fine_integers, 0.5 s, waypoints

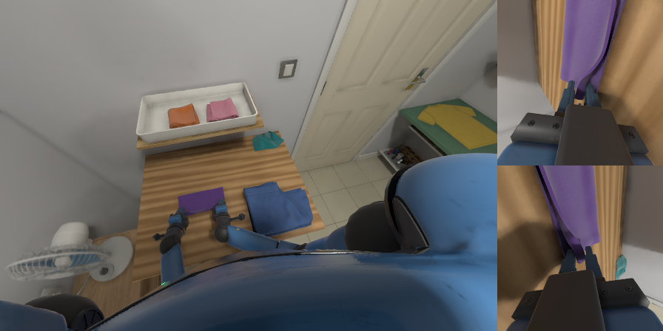R 433 38 792, 79 -2 -61, 61 -1 79, 22. L 439 245 791, 78 -2 -62, -62 2 -78, 22. Base. Camera 98 -18 1629, 53 -14 -84, -26 -97 0
43332,3850,79166,16915,16568,8074,2162,43869,24457,79068,-16626,17076,-8271,2240,0,0,0

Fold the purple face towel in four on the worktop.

42403,3851,79651,16910,16568,8067,2218,42883,24471,79615,-16630,17071,-8276,2239,-13,16,3
